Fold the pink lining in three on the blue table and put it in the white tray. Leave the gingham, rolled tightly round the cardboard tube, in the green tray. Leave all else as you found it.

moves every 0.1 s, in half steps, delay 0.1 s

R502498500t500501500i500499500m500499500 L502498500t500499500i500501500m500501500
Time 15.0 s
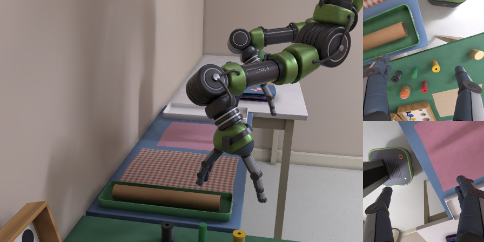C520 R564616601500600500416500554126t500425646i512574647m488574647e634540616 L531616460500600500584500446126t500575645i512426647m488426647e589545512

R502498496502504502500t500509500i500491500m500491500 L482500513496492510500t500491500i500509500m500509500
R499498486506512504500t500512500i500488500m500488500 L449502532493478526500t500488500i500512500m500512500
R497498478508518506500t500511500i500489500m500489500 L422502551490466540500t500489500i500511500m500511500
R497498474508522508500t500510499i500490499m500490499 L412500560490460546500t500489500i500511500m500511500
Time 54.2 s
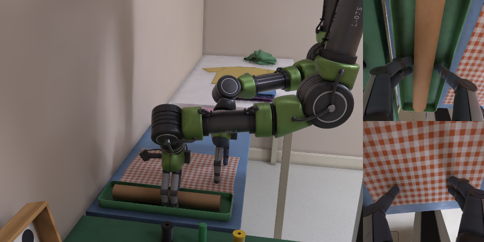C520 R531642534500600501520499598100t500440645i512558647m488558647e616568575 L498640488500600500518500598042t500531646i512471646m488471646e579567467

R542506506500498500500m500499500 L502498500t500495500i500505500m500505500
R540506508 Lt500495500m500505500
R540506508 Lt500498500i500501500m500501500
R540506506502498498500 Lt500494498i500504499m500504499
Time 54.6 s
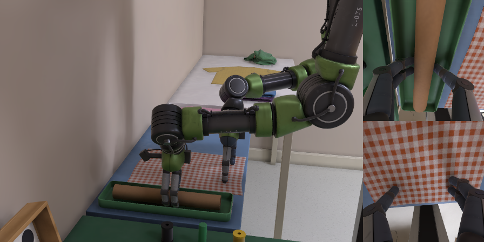C520 R537642535499600501519499598101t500440646i512558647m488558646e621567577 L498640488500600500518500598035t500527646i512475647m488475647e579567467

R540506506 Lt500490497i500507498m500507498
R540500508t500502500 L502496500t500489496i500509497m500508497
R531476513500498498500 L502478500t500489496i500510497m500510497
R521444517m500501500 L502458500t500489497
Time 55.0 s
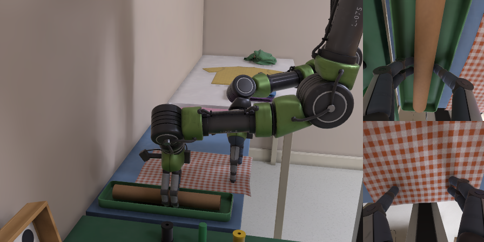C520 R543642536500600501518499598101t500439646i512558647m488557646e627567579 L497640488500600500518500598033t500525645i512475647m488475647e579567467

R509416520 L502442500m500509498
R507412520i500499500 L502442500
R505438514502500500500 L502458500
R502468508
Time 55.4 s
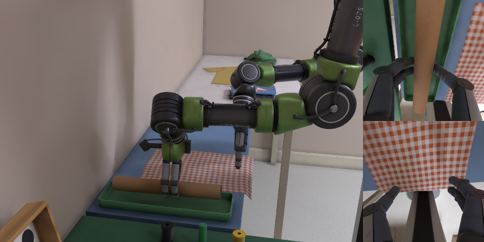C520 R546631539500600501517499598100t500441646i512558647m488558646e631566580 L498632488500600500518500598033t500525645i512475646m488475646e580567467

hold
L500498500
hold
hold
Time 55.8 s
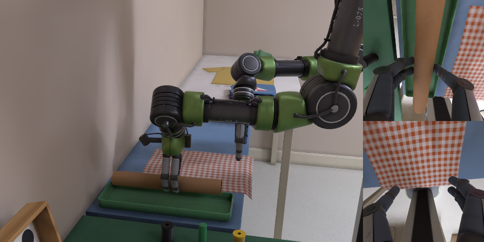C520 R546627540500600501517499598099t500441646i512558647m488558646e632566580 L498629488500600500518500598033t500525645i512475646m488475646e580567467

hold
hold
R500500500
hold
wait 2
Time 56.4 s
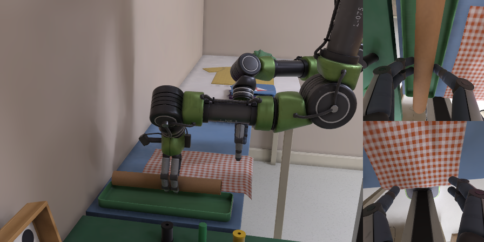C520 R546627540500600501517499598099t500441646i512558647m488558646e632566580 L498629488500600500518500598033t500525645i512475646m488475646e580567467

R508500506506486506500t500503500i500496500m500495500 L511498518498516502500
R514502509514474511500t500511500i500488500m500488500 L519500533496530506500
R521504513521464515500t500511500i500488500m500488500 L526502547496542506500
R521506513523460515500t500511500i500488500m500488500 L528502549496544506500
R521504513523460515500t500511500i500488500m500488500 L528502549496546506500
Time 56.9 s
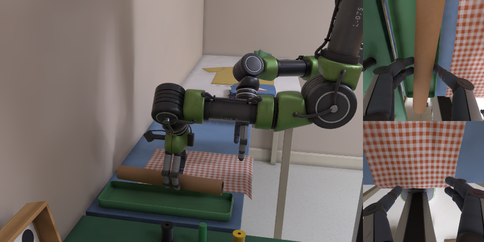C520 R547628542495600508505493600083t500449646i512549647m488549646e633565581 L500629492498600499532502595033t500525645i512475646m488475646e581567467

R521504513523460515500t500511500i500488500m500488500 L528502549496546506500
R521506515523460515500t500511500i500488500m500488500 L528502549496546508500
R521506515521460515500t500512500i500488500m500488500 L530500549496544506500
R521506515521460515500t500508500i500494500m500494500 L530502547496544506500
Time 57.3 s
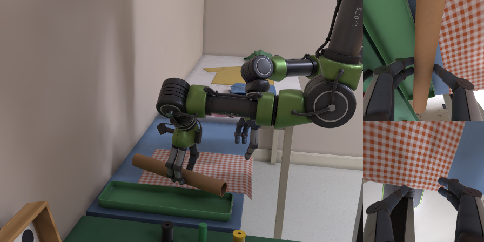C520 R550629544482597519483478596057t500461646i512536647m488536646e636564584 L504630500493600497556506582033t500525645i512475646m488475646e582567468

R523506515523462515500t500504499 L528502547496544506500
R521506513523460517500t500503500i500497500m500497500 L528502547494544508500
R521506513523460517500t500503499m500498500 L528502549494544508500
R521506513521460515500t500507498i500495499m500495499 L528502549496546506500
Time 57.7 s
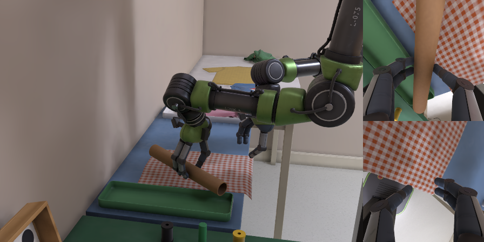C520 R553630547468591525463464586044t500469645i512530647m488530647e640563589 L509630509488599497576511564033t500525645i512475646m488475646e583567469

R523506515521462515500t500501500i500499500m500499500 L528502547496546506500
R523506515523462515500t500505499i500496499m500496499 L526502547496544506500
R523506515523460515500t500499501i500499500m500499500 L528502547496544506500
R521504515523460515500t500503500i500497500m500498500 L528502547496544506500
